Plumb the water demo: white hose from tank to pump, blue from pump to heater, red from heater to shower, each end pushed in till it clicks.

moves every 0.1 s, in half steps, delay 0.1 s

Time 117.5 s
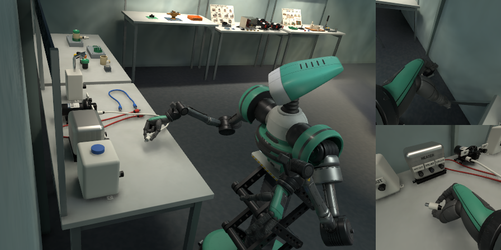C528 R480714603478573436406500533008t516530624i515561626m507545562r490543556l478542551e583714660 L570675441422562510492474596096t515512623i521394624m504394625r487393622l472396602e661703463

R502454448489520498500t502520494i503481493
R503460439486526495500t502518494i503483493
R504470437485530494500
R503480439485532494500
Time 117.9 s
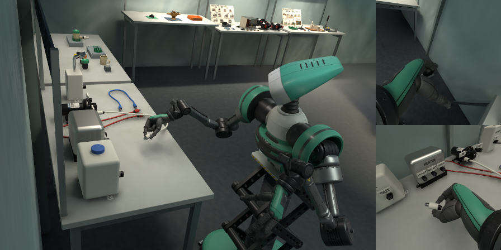C528 R480706593471569434411505545007t516531624i516561625m507545562r490543556l478542551e578716653 L570675441422562510492474596096t515512623i521394624m504394625r487393622l472396602e661703463

R503486439485534494500
R503492439487534494500
R503496439490534490500e470504428
R503500436491534489500e467498424
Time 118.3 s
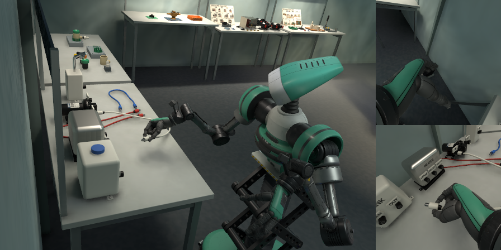C528 R480703580458564436425514564007t516531624i517561625m507545562r490543556l478542551e573720639 L570675441422562510492474596096t515512623i521394624m504394625r487393622l472396602e661703463

R502502433492532487500
R501504432493532485500
R500512430495532482500e467480417
R497524427495530482500e462470435
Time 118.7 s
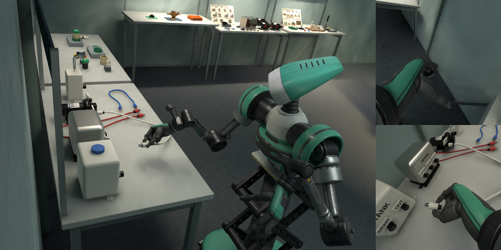C528 R480703565448565444446526580007t515531624i517561625m507545562r490543556l478542551e564718618 L570675441422562510492474596096t515512623i521394624m504394625r487393622l472396602e661703463

R478532436497524486500e455464459
R458538452498516489500t503519494i502480493e454460475
R451532469497508493500t504523492i503477491e461464490
R459522482t504526489i504473488e477476494
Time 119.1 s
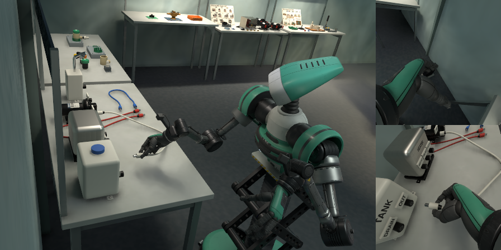C528 R476710554446569452462531587007t515531624i516561625m507545562r490543556l478542551e557712612 L570675441422562510492474596096t515512623i521394624m504394625r487393622l472396602e661703463

R477512491t505530487i505470485e491490496
Rt504533485i504465482e498498499
Rt504532486i505467483
R502498501500500500500t503524491i505474489r500501499
